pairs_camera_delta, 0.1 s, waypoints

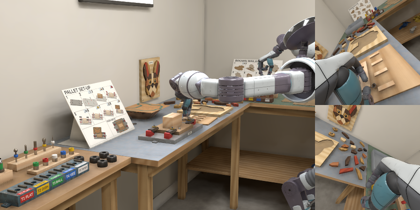R 742 -211 2938, 1 98 18, -75 -11 66, 14, tips 22 34 153, 23 82 155, 8 55 93. L 172 66 2492, 1 98 22, -28 21 -94, 5, tips 24 -40 133, 26 -77 135, 9 -54 93. Base. Camera 555, -1 -98 -18

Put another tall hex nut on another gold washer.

R: position x=+0 y=+0 z=-1 rotation rx=+0.6 ry=+0.0 rz=+0.0 grip=+1 thumb thumb_x=-1 thumb_y=+0 thumb_z=+0 index index_x=+0 index_y=+0 index_z=+0 middle middle_x=+0 middle_y=+0 middle_z=-1 | L: position x=+2 y=+0 z=+0 rotation rx=+0.0 ry=+5.9 rz=+1.1 thumb thumb_x=+0 thumb_y=+0 thumb_z=+0 index index_x=+1 index_y=-1 index_z=+0 middle middle_x=+0 middle_y=+0 middle_z=+0 | base forward=+0 left=+0 turn_left=+0.0
